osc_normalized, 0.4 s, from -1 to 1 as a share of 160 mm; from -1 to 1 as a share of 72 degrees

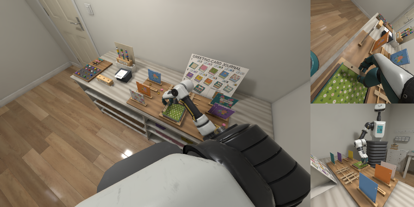R 411 -304 98, -9 -7 -99, 79 60 -12, 13, tips 15 33 124, 24 62 125, 6 61 125, -10 42 56, -22 41 51. Base. Head -25 55. Camera 56 -35 733, 52 -24 -82, -42 -91 0

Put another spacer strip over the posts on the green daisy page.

[-0.001, 0.001, -0.036, 0.000, 0.000, 0.000, 1.00, 0.000, 0.000, 0.000, 0.000, 0.000, 0.000, 0.000, 0.000, 0.000, 0.000, 0.000, 0.000, 0.000, 0.000, 0.000, 0.000, 0.000, 0.000, 0.000, 0.000]
